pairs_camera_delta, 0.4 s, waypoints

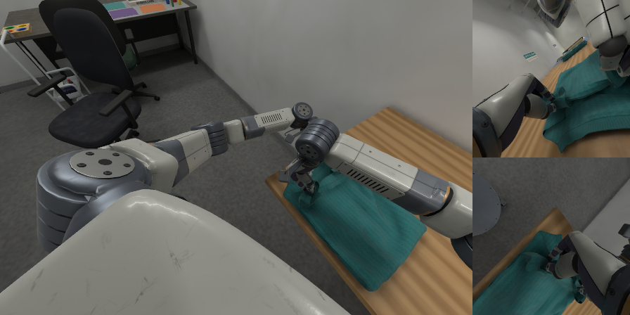R 221 99 556, 52 75 41, -42 -19 89, 0, tips 13 36 124, 17 51 125, 7 44 66, -10 42 57, -22 41 52. L 355 29 607, 46 79 42, -57 -10 82, 0, tips 14 -39 124, 16 -56 126, 6 -44 66, -10 -42 57, -22 -42 52. Base. Head 39 54. Camera 561, 0 -58 -81

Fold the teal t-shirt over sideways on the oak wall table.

R: position x=-1 y=-2 z=+0 rotation rx=+0.7 ry=-0.3 rz=+0.1 grip=+26 thumb thumb_x=+3 thumb_y=-17 thumb_z=+0 index index_x=-1 index_y=+24 index_z=+0 middle middle_x=+0 middle_y=+0 middle_z=+7 ring ring_x=+0 ring_y=-2 ring_z=+8 little little_x=+1 little_y=-1 little_z=+6 | L: position x=-1 y=-2 z=+0 rotation rx=+0.5 ry=-0.4 rz=+0.3 grip=+26 thumb thumb_x=+1 thumb_y=+20 thumb_z=+0 index index_x=-1 index_y=-19 index_z=-1 middle middle_x=+0 middle_y=+0 middle_z=+9 ring ring_x=+0 ring_y=+1 ring_z=+6 little little_x=+1 little_y=+3 little_z=+6 | base forward=+0 left=+0 turn_left=+0.0
